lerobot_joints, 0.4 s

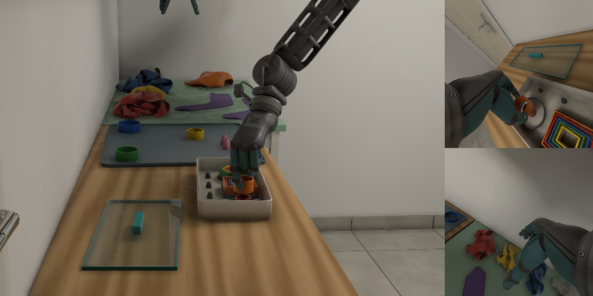R joints 47 86 -62 137 -135 61 -118, 432 -299 349, 1 1 -100, 100 0 1, 96, tips 15 -12 123, 21 106 124, 4 106 125, -13 107 122. L joints -1 80 -49 76 25 -28 104, 338 713 69, -1 0 -100, -54 -84 1, 22, tips 15 -21 124, 15 -70 125, 7 -45 62, -10 -43 56. Torso joints 545. Base. Camera 508 1805 447, -11 -96 -27, -99 11 2
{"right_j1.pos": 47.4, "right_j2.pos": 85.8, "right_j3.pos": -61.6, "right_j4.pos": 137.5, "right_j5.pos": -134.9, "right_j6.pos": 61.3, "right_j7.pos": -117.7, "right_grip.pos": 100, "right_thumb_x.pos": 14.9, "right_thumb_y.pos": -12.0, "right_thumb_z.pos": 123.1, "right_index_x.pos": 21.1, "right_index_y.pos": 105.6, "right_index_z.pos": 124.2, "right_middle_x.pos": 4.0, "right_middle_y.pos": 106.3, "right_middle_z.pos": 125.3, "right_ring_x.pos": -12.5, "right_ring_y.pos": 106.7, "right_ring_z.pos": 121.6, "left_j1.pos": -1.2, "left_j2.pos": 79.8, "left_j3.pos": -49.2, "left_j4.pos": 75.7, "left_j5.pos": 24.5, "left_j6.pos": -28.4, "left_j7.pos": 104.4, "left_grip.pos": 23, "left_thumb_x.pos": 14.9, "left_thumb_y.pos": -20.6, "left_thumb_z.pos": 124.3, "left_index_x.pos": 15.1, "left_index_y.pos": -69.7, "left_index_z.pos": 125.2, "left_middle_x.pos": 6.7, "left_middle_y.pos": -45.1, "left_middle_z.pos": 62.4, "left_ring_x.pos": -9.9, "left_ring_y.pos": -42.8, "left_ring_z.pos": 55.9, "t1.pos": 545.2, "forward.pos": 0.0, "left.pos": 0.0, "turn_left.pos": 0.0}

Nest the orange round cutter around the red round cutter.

{"right_j1.pos": 47.3, "right_j2.pos": 85.8, "right_j3.pos": -61.7, "right_j4.pos": 137.4, "right_j5.pos": -135.2, "right_j6.pos": 61.2, "right_j7.pos": -117.6, "right_grip.pos": 100, "right_thumb_x.pos": 14.9, "right_thumb_y.pos": -12.0, "right_thumb_z.pos": 123.1, "right_index_x.pos": 21.1, "right_index_y.pos": 105.6, "right_index_z.pos": 124.3, "right_middle_x.pos": 3.9, "right_middle_y.pos": 106.3, "right_middle_z.pos": 125.3, "right_ring_x.pos": -12.6, "right_ring_y.pos": 106.7, "right_ring_z.pos": 121.6, "left_j1.pos": 2.7, "left_j2.pos": 74.0, "left_j3.pos": -52.2, "left_j4.pos": 68.7, "left_j5.pos": 22.7, "left_j6.pos": -26.6, "left_j7.pos": 103.1, "left_grip.pos": 7, "left_thumb_x.pos": 16.1, "left_thumb_y.pos": -38.0, "left_thumb_z.pos": 120.2, "left_index_x.pos": 17.6, "left_index_y.pos": -50.8, "left_index_z.pos": 120.2, "left_middle_x.pos": 6.7, "left_middle_y.pos": -44.3, "left_middle_z.pos": 63.1, "left_ring_x.pos": -9.9, "left_ring_y.pos": -42.8, "left_ring_z.pos": 55.8, "t1.pos": 546.1, "forward.pos": 0.0, "left.pos": 0.0, "turn_left.pos": 0.0}
